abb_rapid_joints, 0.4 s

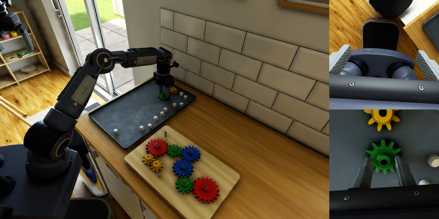R joints 20 55 -52 46 28 76 -8, 503 -601 948, 0 0 -100, -71 -71 0, 37. L joints -49 28 -3 59 -13 108 44, 378 -16 1286, 0 0 -100, 0 -100 0, 110. Torso joints 543. Base. Camera -381 -611 1627, 74 1 -67, -1 -100 -2
T_ROB_R: MoveAbsJ [19.8,54.6,-52.4,45.7,28.3,76.5,-8.1], vmax, fine, tool0;
T_ROB_R: g_MoveTo 36.6;
T_ROB_L: MoveAbsJ [-49.2,27.5,-2.7,59.3,-13.0,107.6,44.2], vmax, fine, tool0;
T_ROB_L: g_MoveTo 110.0;
Set_torso [543.1];
Set_base [0.0,0.0,0.0];

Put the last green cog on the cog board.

T_ROB_R: MoveAbsJ [20.2,55.3,-52.0,45.9,28.5,75.6,-8.2], vmax, fine, tool0;
T_ROB_R: g_MoveTo 0.0;
Set_base [0.1,0.0,0.0];
